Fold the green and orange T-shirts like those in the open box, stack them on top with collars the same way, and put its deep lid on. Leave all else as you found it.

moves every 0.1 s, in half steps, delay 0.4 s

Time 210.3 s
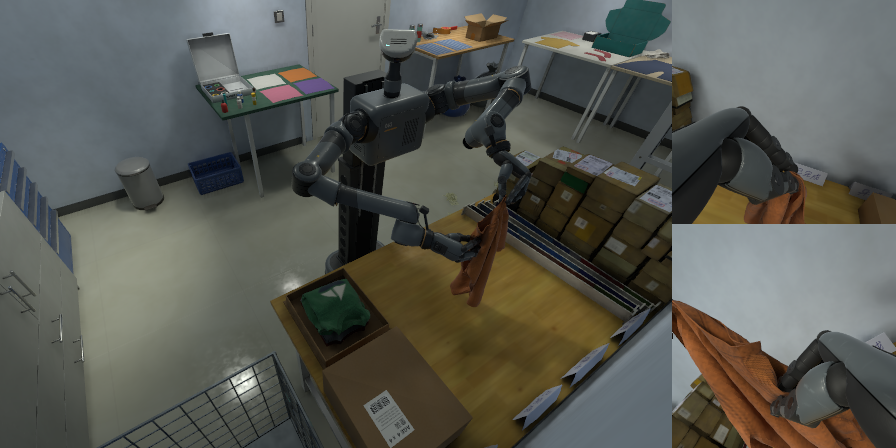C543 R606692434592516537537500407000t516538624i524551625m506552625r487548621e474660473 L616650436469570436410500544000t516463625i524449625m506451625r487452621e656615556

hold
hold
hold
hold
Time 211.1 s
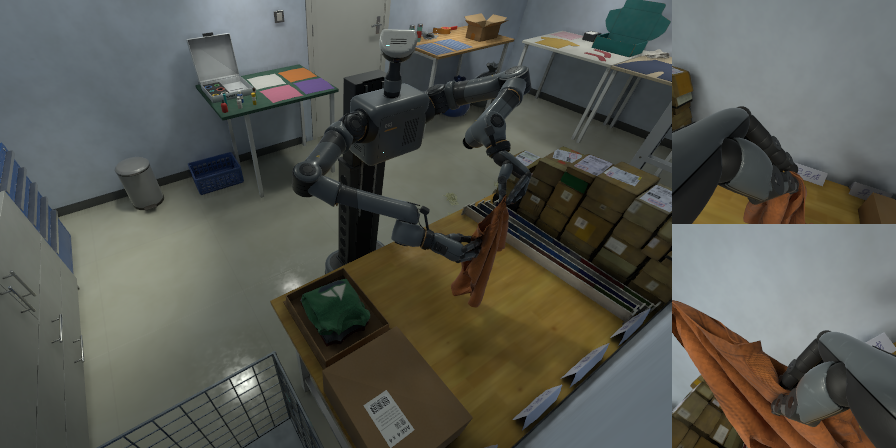C543 R606692433592516537537500407000t515539624i524552625m506553625r487548621e475660473 L616650436469570436410500544000t516463625i524449625m506451625r487452621e656615556

R501498502
R503498501
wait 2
R500500500
hold
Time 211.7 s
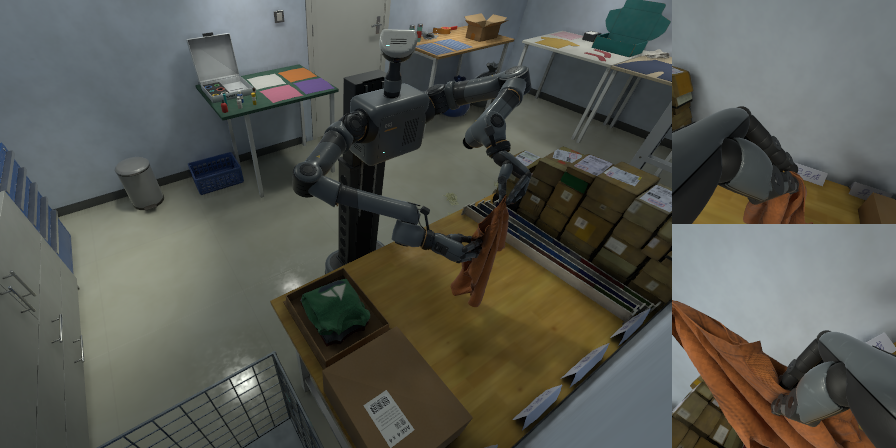C543 R606692433592516537537500407000t515539624i524552625m506553625r487548621e475660473 L616650436469570436410500544000t516463625i524449625m506451625r487452621e656615556

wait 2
R500496496498498504500 L503500505502500499500
R500490488495494508500 L507500512502498499500
R500484481492488510500 L512498519502498499500
R501482478490484514500 L512498523501498497500
R502480480489482516500 L513500525501498497500
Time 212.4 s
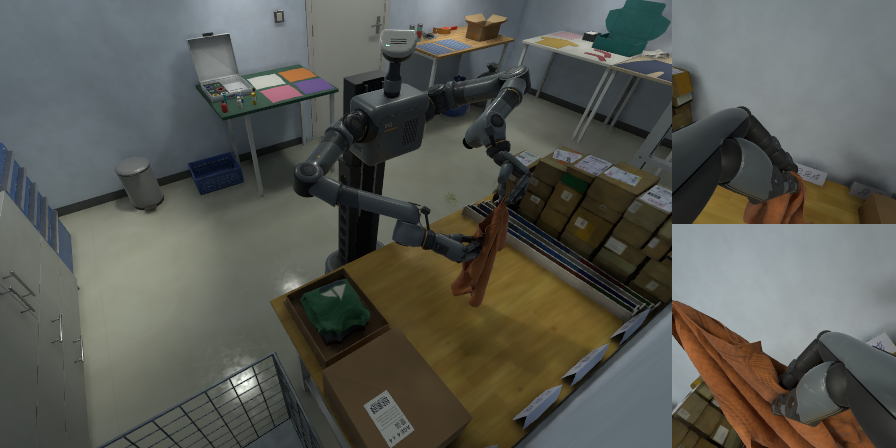C543 R606692433592516537537500407000t515539624i524552625m506553625r487548621e475660472 L616650436469570436410500544000t516463625i524449625m506451625r487452621e656615556

R504478481489482516500 L515500524503498498500
R505480482489484516500 L516500525503498498500
R508478483489484516500 L517498527
R508478486488484515500 L517500527501498497500
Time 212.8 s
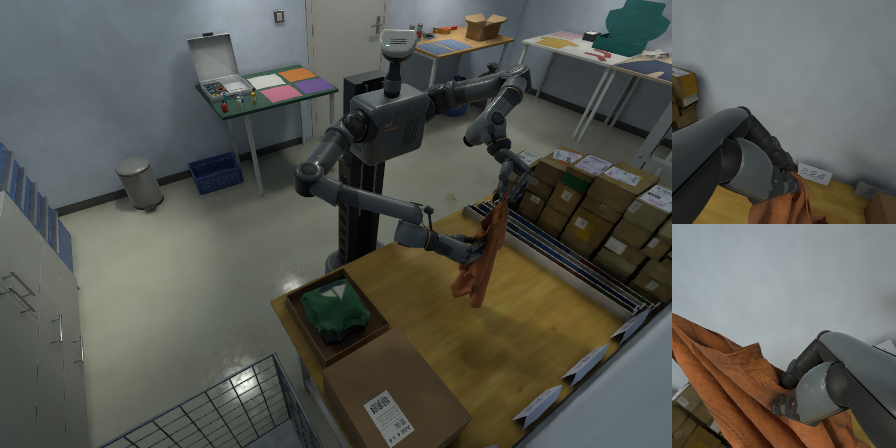C543 R606689430587525543545498411000t515539624i524552625m506553625r487548621e477659472 L619650439471571437410501543000t516463625i524449625m506451625r487452621e657615558

R510478489488484515500e529486486 L517500527502498496500e509492525
R510478489488484515500e531482485 L517500527e507490526
R510478489487484513500 L517498527503498498500
R513480494484486512500 L518500529505498497500
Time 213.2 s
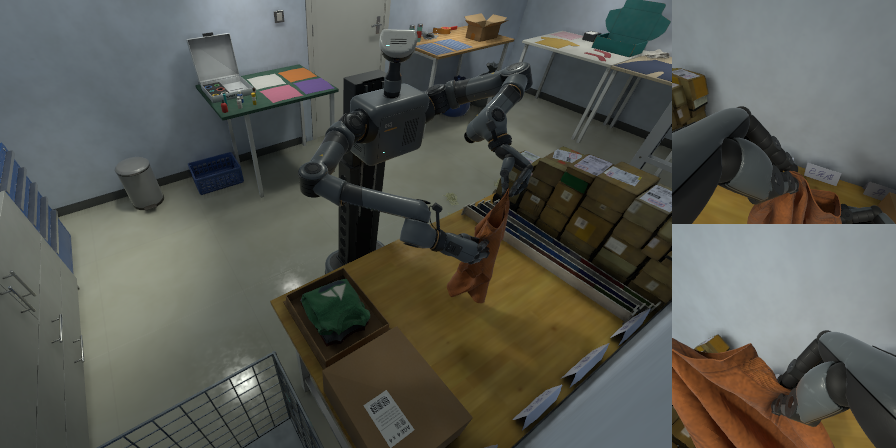C543 R607685426577539551556497417000t515540624i524552626m506553625r487548621e481658469 L622650445472573437409501542000t516463625i524449625m506451625r487452621e660614563

R521478499480486510500 L518500529504498495500
R525476503479486508500 L521500529502496496500
R530476507480486510500 L520500532503496498500
R535478511480486510500 L520500532503498498500
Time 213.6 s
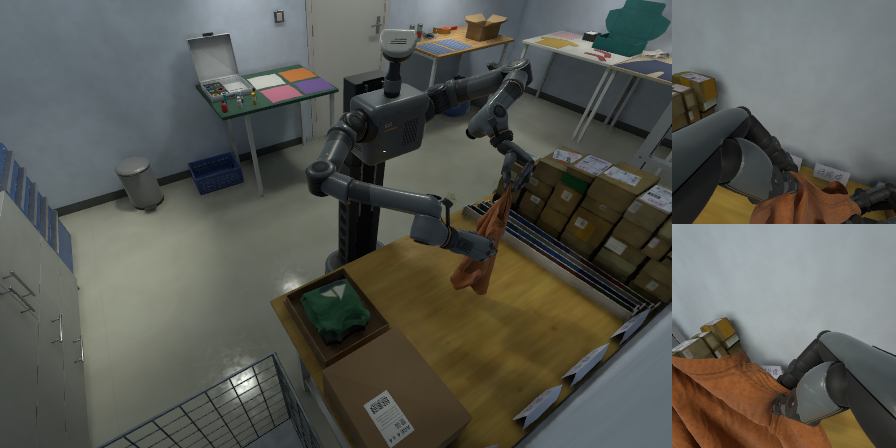C543 R609681424565552556567496426000t515540624i524552626m506553625r487548621e488655467 L626650451475574438409503540000t516463625i524449625m506451625r487452621e662613569

R539478513479486508500 L522500531504498495500
R540478515481488507500 L522502531504496495500
R540478515482488509500 L522502531503496498500
R541480517480486510500 L522502531503496498500
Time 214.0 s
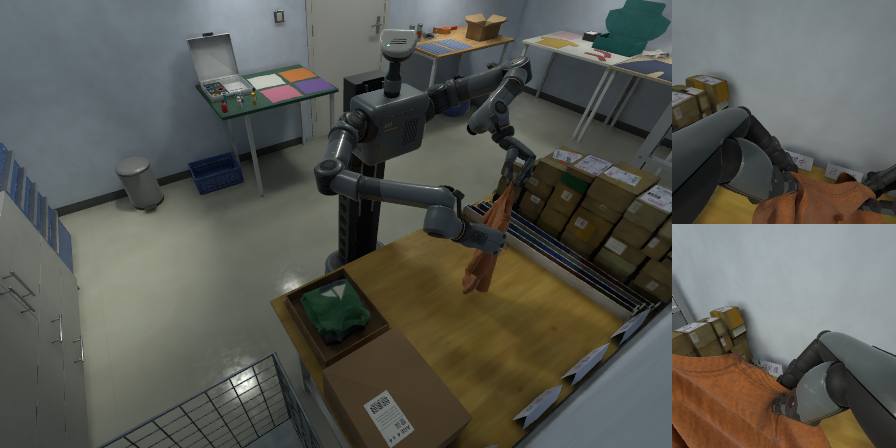C543 R614677424555564554575491434000t515540624i524552626m506553625r487548621e495652465 L630651457478577440408504539000t516463625i524449625m506451625r487452621e664613575

R542480518479486508500e546476497 L521502529504498495500e502496529
R541480517479488508500 L522502528504498495500
R541480517480488506500 L520502528505496497500
R539484518478488502500 L520502528505496497500
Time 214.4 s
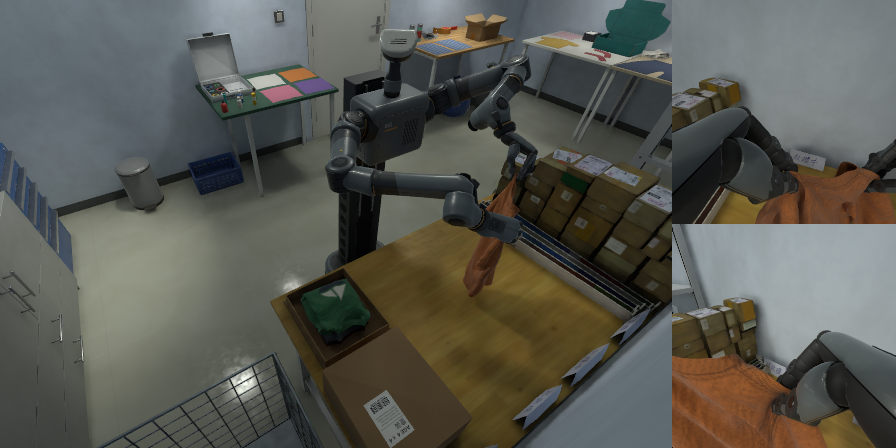C543 R622672427545575548582487444000t515540624i524553626m506553625r487548621e504649463 L635651464482579441407506537000t516463625i524449625m506451625r487452621e666614582

R539484518477490500500 L521502527504496495500
R542484518477490500500 L523502526502496496500
R543484520477490498500 L521502527503496498500
R544486522477490498500 L521504527505496497500
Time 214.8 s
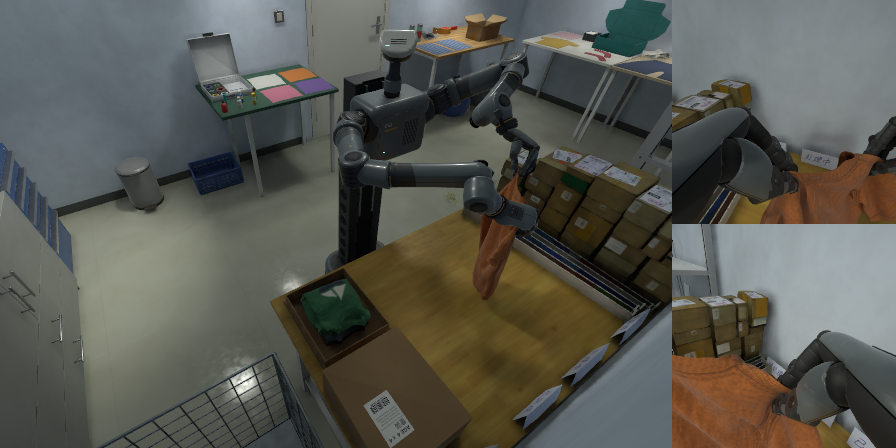C543 R631668431536584540588484455000t515540624i524553626m506553625r487548621e514644463 L640652471485581443406507535000t516463625i524449625m506451625r487452621e666614588

R545488523477490500500e533482508 L520504525504496495500
R548486524477488500500 L522504524504496495500
R545488523477490500500 L522504524504496495500
R543490523478492499500 L519504523503496498500
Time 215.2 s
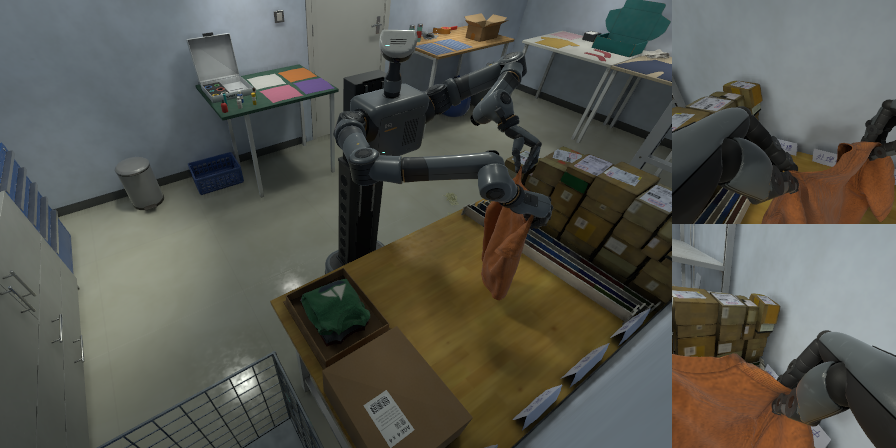C543 R640665434533590527591477466000t515540624i524553626m506553625r487548621e521642464 L645652477489583445406509532000t516463625i524449625m506451625r487452621e667615594

R539490521483492499500 L516502518503498498500
R528494515487494499500 L513500513502498496500
R518496510490496499500 L508502509
R509498504494498499500
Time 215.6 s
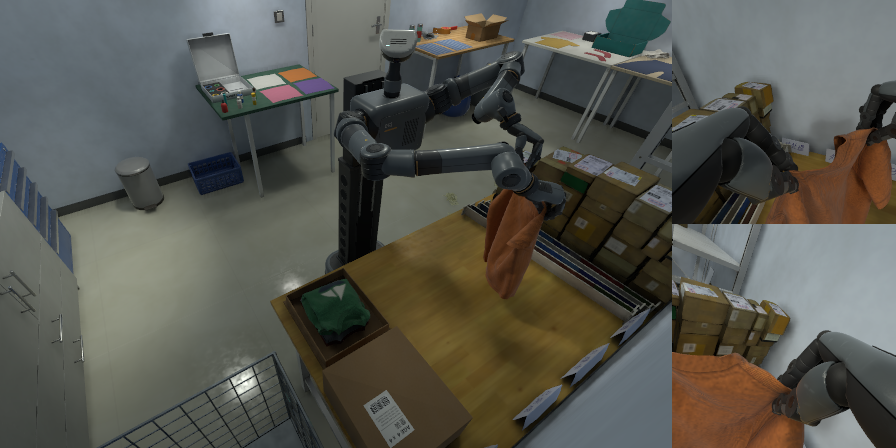C543 R650663439531594514594472478000t515540624i524552626m506553625r487548621e529639466 L650653482493585447405511530000t516463625i524449625m506451625r487452621e667616599

L500500500
R498500501
hold
hold
